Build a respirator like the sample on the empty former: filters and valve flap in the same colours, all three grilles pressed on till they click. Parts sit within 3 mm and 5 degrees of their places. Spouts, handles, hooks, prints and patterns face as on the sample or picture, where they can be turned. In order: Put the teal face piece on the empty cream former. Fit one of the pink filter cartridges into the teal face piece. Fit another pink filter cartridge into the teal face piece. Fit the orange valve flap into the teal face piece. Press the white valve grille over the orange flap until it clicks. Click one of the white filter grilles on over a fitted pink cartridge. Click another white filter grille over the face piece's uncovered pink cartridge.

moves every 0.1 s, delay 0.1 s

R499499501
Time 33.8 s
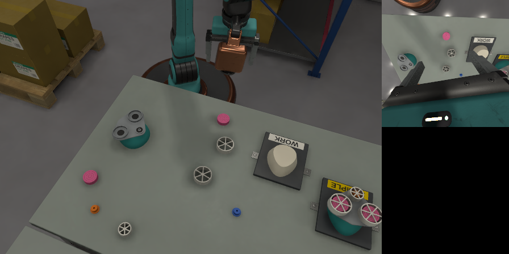C553 R529647420500600500599500489110

R491505501497502500500
R478514499493506501500
R464523498489510502500
R453530497485513503500
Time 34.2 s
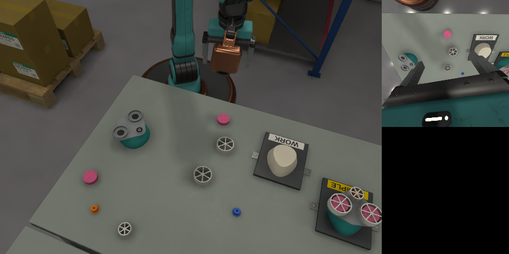C553 R523651420499600494599500484110

R448534496483515504500
R445537496483515505500
R445537495483515506500
R445537495483515507500
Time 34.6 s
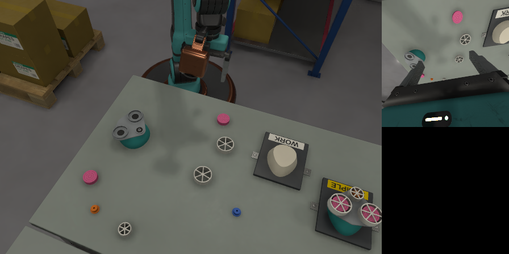C553 R506663418492597476594500467110

R446537495483515508500
R446537496483516509500
R446537496484516509500
R446537496484515510500
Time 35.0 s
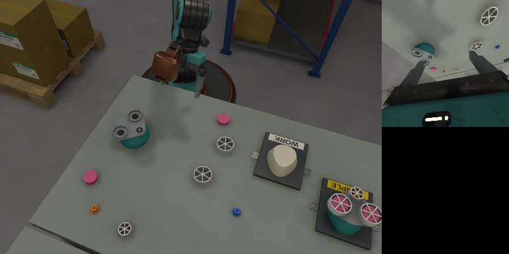C553 R488676416478590461587500451110

R446537496485515511500
R446537496485515511500
R449536495486515511500
R452535494488514511500
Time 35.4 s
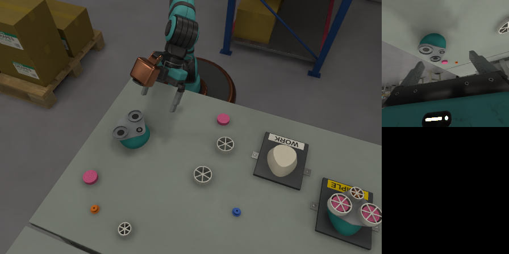C553 R472687414463580453578500438110

R462529494491511509500
R472521495
R484512497
R492504499499501501500
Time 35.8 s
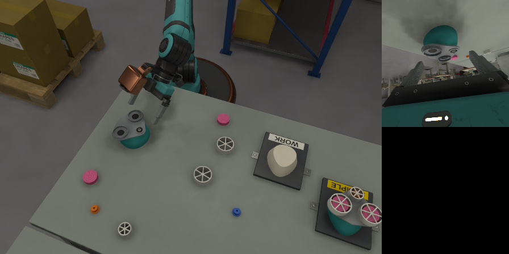C553 R459697412451571450571500429110

hold
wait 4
R500498501
hold
hold
